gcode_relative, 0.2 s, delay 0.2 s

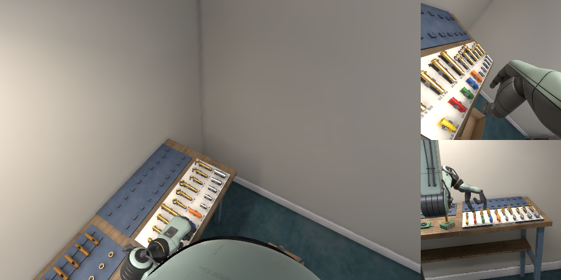R 296 179 120, 13 -24 -96, 97 -17 17, 31, tips 19 22 148, 20 91 150, 8 53 90, -14 48 80. Base. Camera 104 21 951, 63 18 -76, 27 -96 0

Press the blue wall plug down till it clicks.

G91 G1 X-18.0 Y-4.9 Z11.3 A1.8 B-3.8 C1.7 S31.4
